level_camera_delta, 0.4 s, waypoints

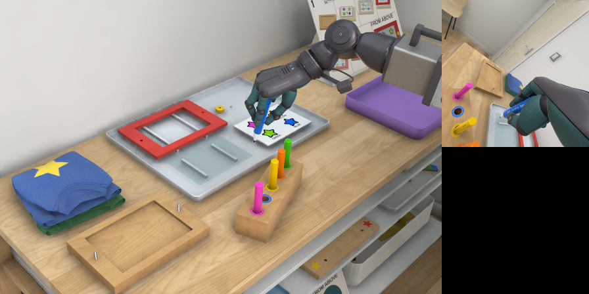R 108 631 1031, -25 96 10, -93 -21 -31, 9, tips 16 37 121, 21 62 123, 4 62 122, -9 31 78, -18 32 70. Base. Camera 842, 2 56 83, 100 -3 0

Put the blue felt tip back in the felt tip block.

R507555431496487473491t501510496i500496499m500496499r500500500l501500500
